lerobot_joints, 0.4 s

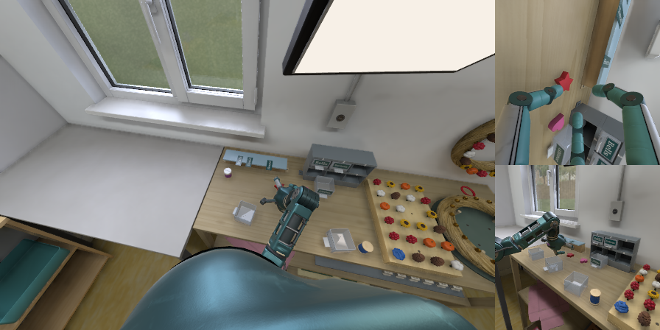R joints 54 10 112 24 -113 -5, 428 -306 73, 76 -32 -56, 33 -56 76, 54, tips 0 -35 153, 31 18 153, -30 18 153. Torso joints 644. Base. Camera 101 -25 732, 59 -21 -78, -33 -94 0
{"j1.pos": 54.5, "j2.pos": 10.1, "j3.pos": 111.7, "j4.pos": 23.8, "j5.pos": -112.6, "j6.pos": -5.2, "grip.pos": 37, "thumb_x.pos": 0.0, "thumb_y.pos": -35.3, "thumb_z.pos": 152.7, "index_x.pos": 30.8, "index_y.pos": 17.8, "index_z.pos": 152.7, "middle_x.pos": -30.5, "middle_y.pos": 17.6, "middle_z.pos": 152.6, "t1.pos": 643.6, "forward.pos": 0.0, "left.pos": 0.0, "turn_left.pos": 0.0}

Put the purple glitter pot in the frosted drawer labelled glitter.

{"j1.pos": 40.3, "j2.pos": 12.2, "j3.pos": 112.7, "j4.pos": 1.0, "j5.pos": -113.1, "j6.pos": -34.0, "grip.pos": 37, "thumb_x.pos": 0.0, "thumb_y.pos": -35.5, "thumb_z.pos": 152.9, "index_x.pos": 30.9, "index_y.pos": 17.8, "index_z.pos": 152.6, "middle_x.pos": -30.9, "middle_y.pos": 17.2, "middle_z.pos": 152.6, "t1.pos": 643.6, "forward.pos": -0.2, "left.pos": 0.0, "turn_left.pos": 0.0}
